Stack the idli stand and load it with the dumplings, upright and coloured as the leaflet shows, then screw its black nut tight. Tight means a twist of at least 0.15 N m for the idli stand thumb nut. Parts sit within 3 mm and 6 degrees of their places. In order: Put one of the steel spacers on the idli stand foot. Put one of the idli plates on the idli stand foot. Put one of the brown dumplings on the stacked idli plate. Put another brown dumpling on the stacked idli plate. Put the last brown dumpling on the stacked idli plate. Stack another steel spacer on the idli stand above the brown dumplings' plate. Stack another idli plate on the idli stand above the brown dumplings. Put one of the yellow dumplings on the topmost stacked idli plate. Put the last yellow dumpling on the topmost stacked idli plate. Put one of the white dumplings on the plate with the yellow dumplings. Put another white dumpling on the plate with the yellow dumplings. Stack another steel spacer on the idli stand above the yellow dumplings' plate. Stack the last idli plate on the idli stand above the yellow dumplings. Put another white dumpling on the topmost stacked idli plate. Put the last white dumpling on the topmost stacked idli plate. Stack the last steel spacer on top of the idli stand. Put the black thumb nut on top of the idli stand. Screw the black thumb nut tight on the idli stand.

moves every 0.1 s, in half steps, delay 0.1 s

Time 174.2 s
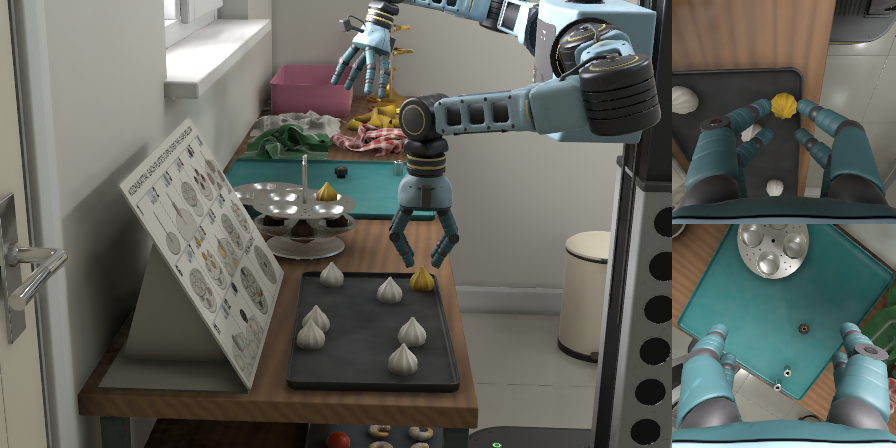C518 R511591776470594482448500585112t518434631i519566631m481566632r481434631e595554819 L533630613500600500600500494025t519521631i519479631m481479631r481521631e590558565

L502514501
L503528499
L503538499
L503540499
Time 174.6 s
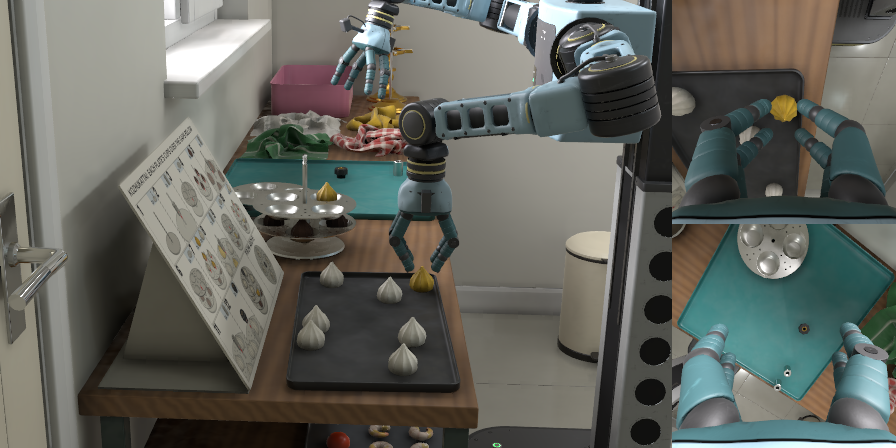C518 R511591776470594482448500585112t518434631i519566631m481566632r481434631e595554819 L533633613500600501600500495025t519521631i519479631m481479631r481521631e590558565

L502532501
L502520501
hold
hold
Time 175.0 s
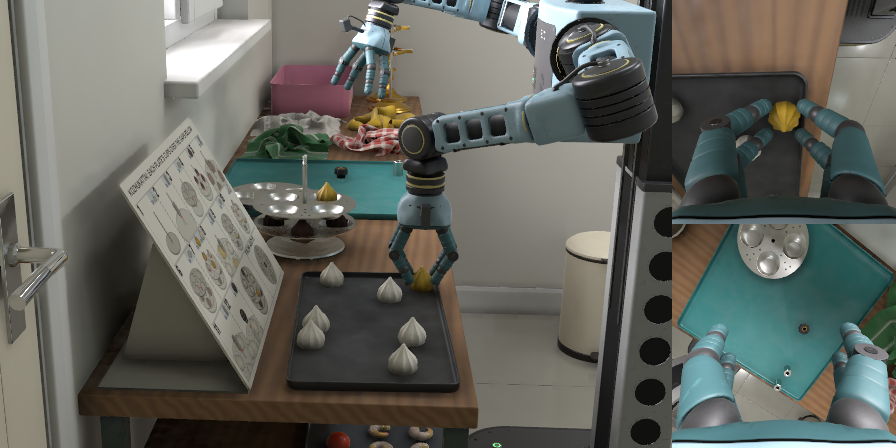C518 R511591776470594482448500585112t518434631i519566631m481566632r481434631e595554819 L533638613500600501600500495025t519521631i519479631m481479631r481521631e589560566

Lt500495500i500505500m500505500r500496500
hold
Lr500496500
Lt500497499i500504499m500505499r500496499
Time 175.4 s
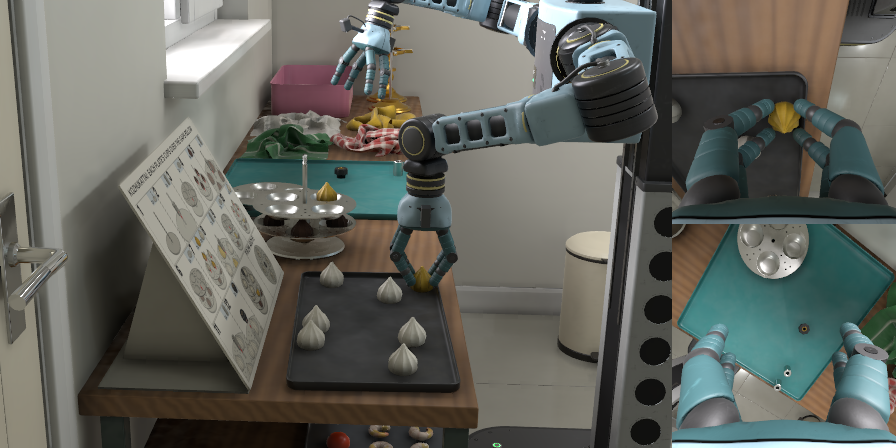C518 R511591776470594482448500585112t518434631i519566631m481566632r481434631e595554819 L533638613500600501600500495018t519517631i519483631m481483631r481518631e589560566

Lt500497499i500505498m500506498r500495499
L496498501t500499500i500501500m500501500r500499500
L487498500i500499501r500500501
L481500500t500501501i500498501m500498501
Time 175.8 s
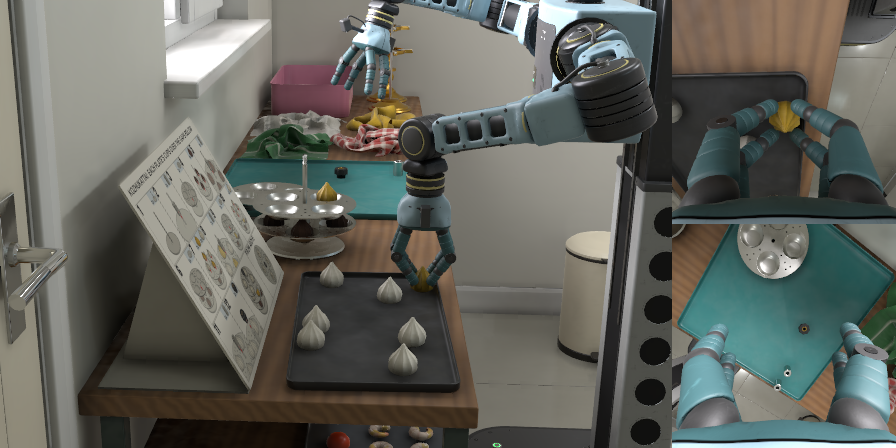C518 R511591776470594482448500585112t518434631i519566631m481566632r481434631e595554819 L532638613500600501600500495012t519515631i519486630m481487630r481515630e589560566

L479500499t500507500i500493500m500492500r500507500
L484500499t500510500i500490500m500489500r500510500
Lt500510500r500511500
Lr500507500
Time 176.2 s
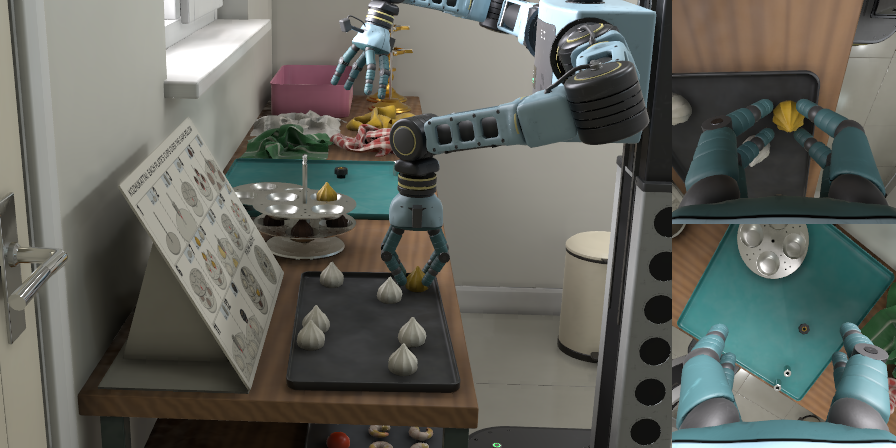C518 R511591776470594482448500585112t518434631i519566631m481566632r481434631e595554819 L529638613500600501600500495027t519522631i519479631m481479631r481521631e586561566

Lt500502500m500498500r500502500
hold
Lt500499500
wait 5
L502486501
L502472501
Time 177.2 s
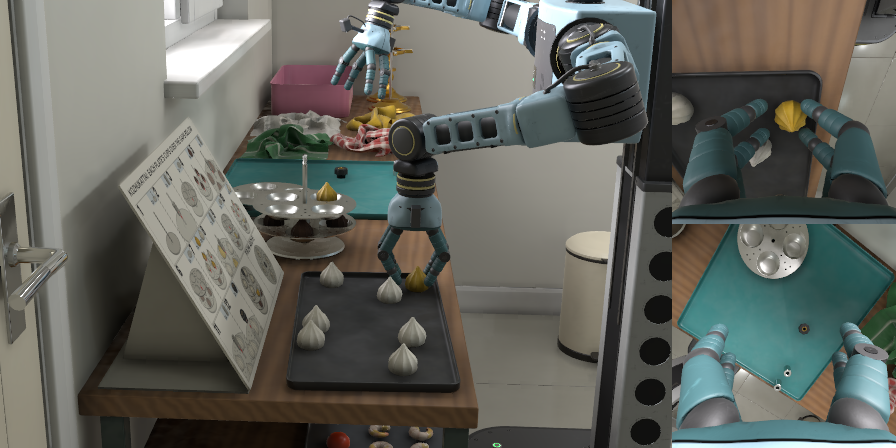C518 R511591776470594482448500585112t518434631i519566631m481566632r481434631e595554819 L529638613500600501600500495034t519525631i519475631m481475631r481525631e586561566

L502448501
L502430501
L500428500497500501500
L501444498
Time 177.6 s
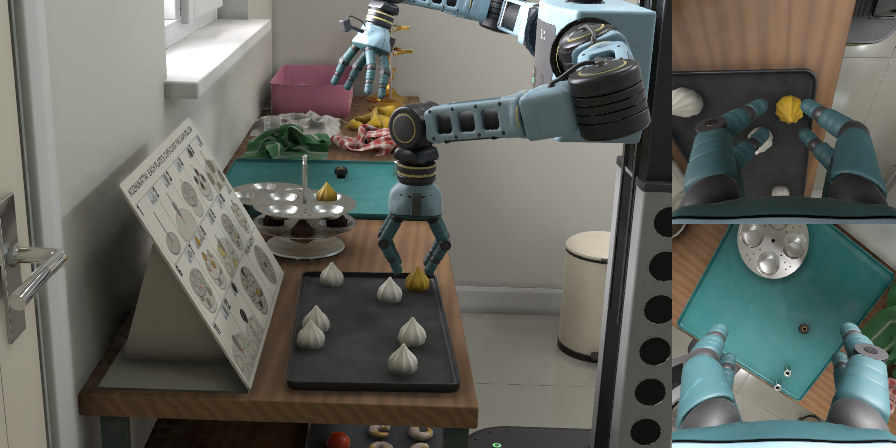C518 R511591776471594482448500585112t518434631i519566631m481566632r481434631e595554819 L529632613500600501600500495034t519525631i519475631m481475631r481525631e588560566

L502480501
L501512498
L503534499
L503538499
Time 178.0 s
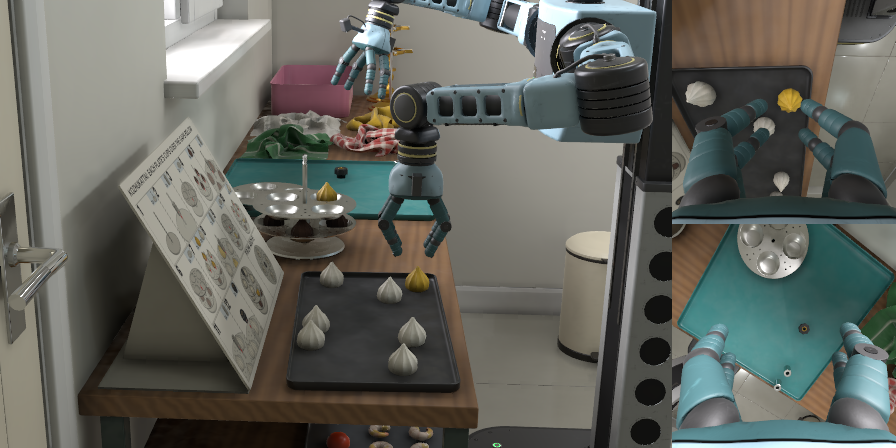C518 R511591776470594482448500585112t518434631i519566631m481566632r481434631e595554819 L529626613499600500600501495034t519525631i519475631m481475631r481525631e588559566

L502528501
hold
hold
hold
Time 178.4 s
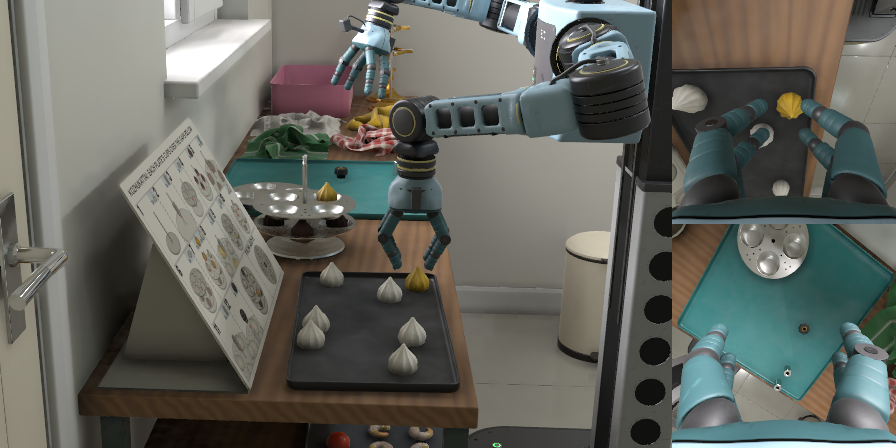C518 R511591776470594482448500585112t518434631i519566631m481566632r481434631e595554819 L529631613500600500600500495034t519525631i519475631m481475631r481525631e587560566

hold
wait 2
L506506500
L511514499
L515528501
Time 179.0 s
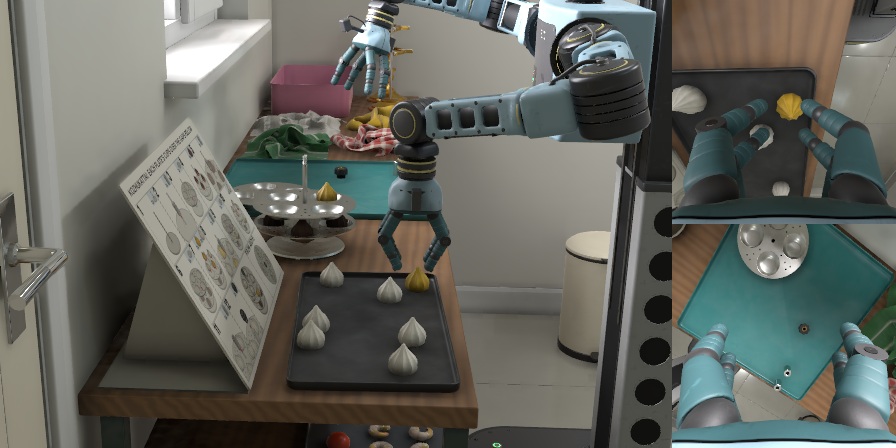C518 R511591776470594482448500585112t518434631i519566631m481566632r481434631e595554819 L529632613499600500600501495034t519525631i519475631m481475631r481525631e587560566

L515540499501502498500
L513540500
L508534501
L504522499
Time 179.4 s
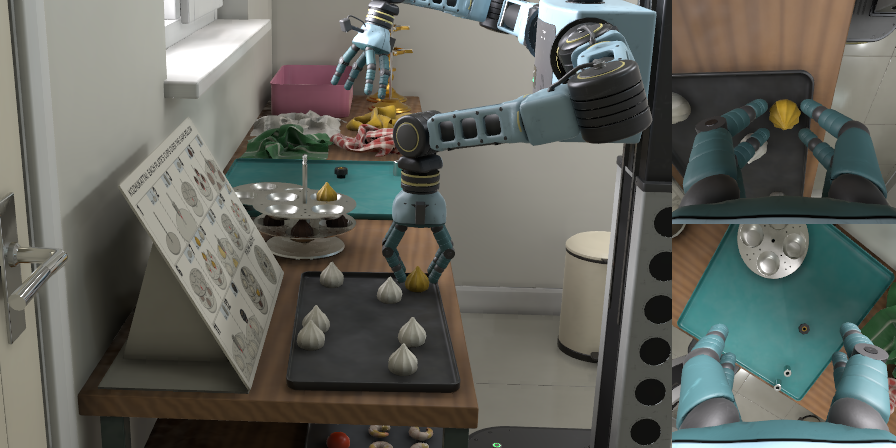C518 R511591776470594482448500585112t518434631i519566631m481566632r481434631e595554819 L531638613500600500600500494034t519525631i519475631m481475631r481525631e587560566

hold
hold
Lt500494500i500506500m500506500r500494500
Lt500488500i500512500m500512500r500488500
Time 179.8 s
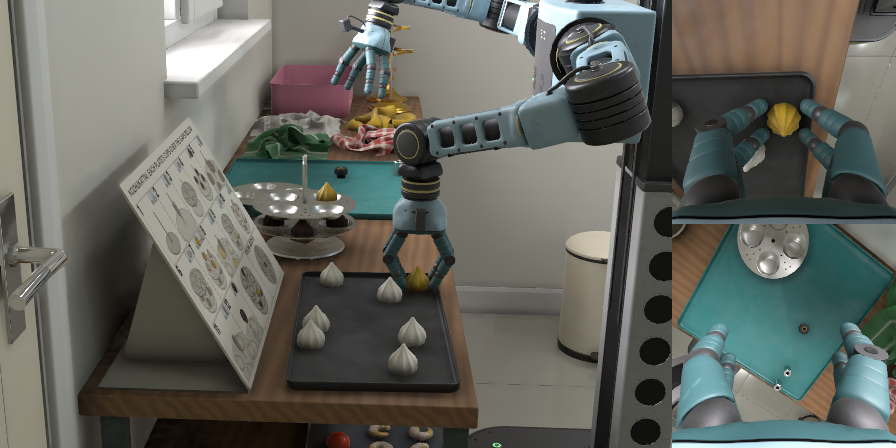C518 R511591776470594482448500585112t518434631i519566631m481566632r481434631e595554819 L531640613500600500600500494033t519524631i519475631m481475631r481525631e587561566

Lt500488500i500512500m500512500r500488500
Lt500495500i500506500m500506500r500494500
Lt500498498i500504498m500505498r500496498
Lt500497498i500507497m500507497r500494497
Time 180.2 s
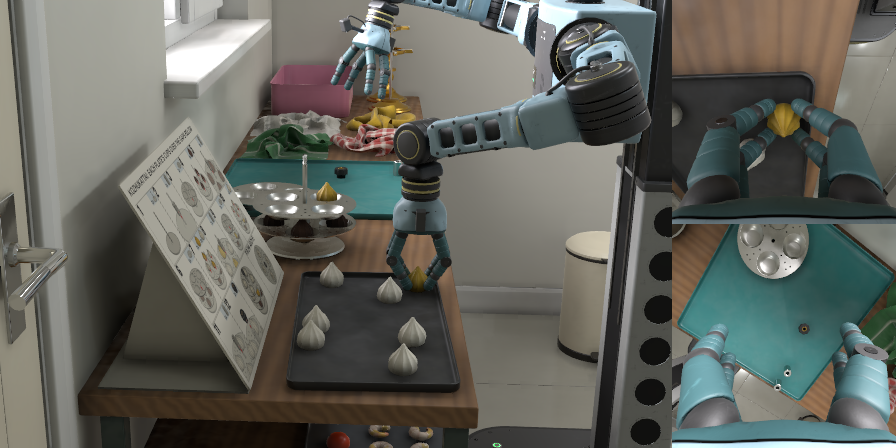C518 R511591776470594482448500585112t518434631i519566631m481566632r481434631e595554819 L531640613500600500600500494016t519515632i519484632m481484632r481516632e587561566

hold
Li500505498
Lm500505498r500495498
Lt499498499i500502499m500503499r500498499
hold
Lr500497499
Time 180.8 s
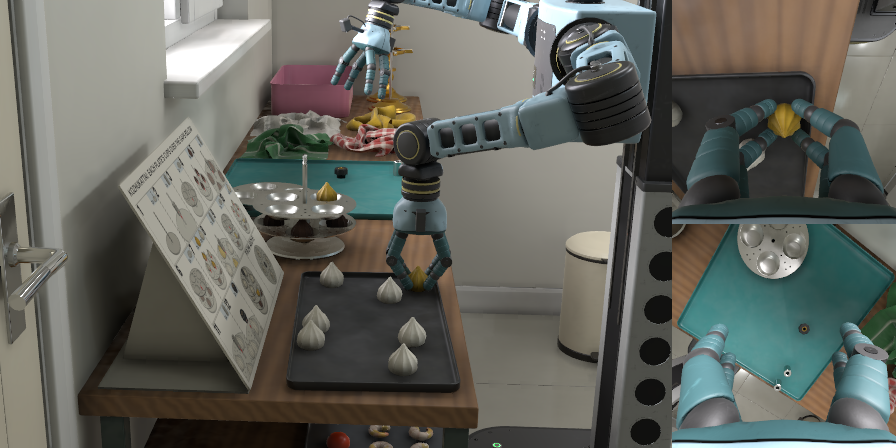C518 R511591776470594482448500585112t518434631i519566631m481566632r481434631e595554819 L531640613500600500600500494015t519515631i519484631m481485631r481516630e587561566

hold
L502496501
L502486501
L499472504
